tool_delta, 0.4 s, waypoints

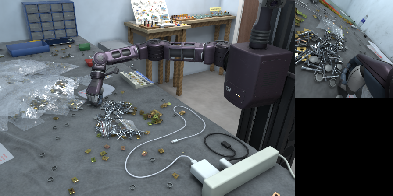R -209 515 940, 7 100 -1, -24 0 -97, 0, tips 15 33 90, 16 44 91, 5 37 57, -8 34 51, -18 34 46. Base. Camera 512, 0 45 89, 100 -1 0

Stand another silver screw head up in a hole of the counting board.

R487500460t501503499i501497499m500501497r499502497l500501499 B500500500
